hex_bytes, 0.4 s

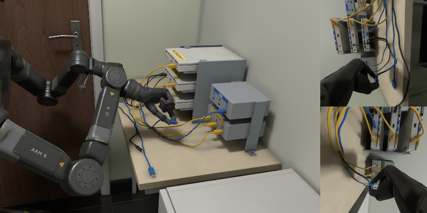R 54 471 827, 62 62 -48, 65 -7 76, 3, tips 12 34 125, 15 60 127, 7 44 67, -10 42 60, -22 41 54. L -150 494 1182, 24 61 75, -97 8 24, 3, tips 14 -34 125, 16 -59 127, 7 -44 65, -10 -42 58, -22 -41 53. Base. Camera 576, 2 46 89, 100 -4 0

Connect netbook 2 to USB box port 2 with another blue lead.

6DC8FE7FD52686B5A9FFF80A82D7ED80A7D37EE80180E7F07F98047F07FB80D7E18F26AA4C8B7C869ABDFFF8008008008008008008008008007FF7FA7F4800800800800800800
